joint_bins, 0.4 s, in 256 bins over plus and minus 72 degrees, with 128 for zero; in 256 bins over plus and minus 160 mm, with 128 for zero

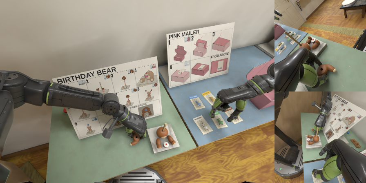R joints 28 74 -33 100 119 -86 -50, 320 -325 164, -41 11 -91, 26 97 0, 28, tips 15 17 125, 15 77 125, 7 43 74, -10 41 66, -21 39 59. L joints 75 30 -114 108 91 -33 -29, 291 2 21, -12 3 -99, 18 98 1, 15, tips 15 -26 124, 15 -69 125, 6 -44 70, -10 -40 61, -21 -39 56. Torso joints 467. Base. Head 0 53. Camera 97 -2 628, 60 0 -80, 0 -100 0

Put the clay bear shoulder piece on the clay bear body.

128 128 128 128 128 128 128 75 128 128 128 128 128 128 128 128 128 128 128 128 128 128 128 133 129 128 132 130 127 131 2 128 128 128 128 128 127 128 128 126 128 127 125 127 128 127 128 128 128 128 128 128
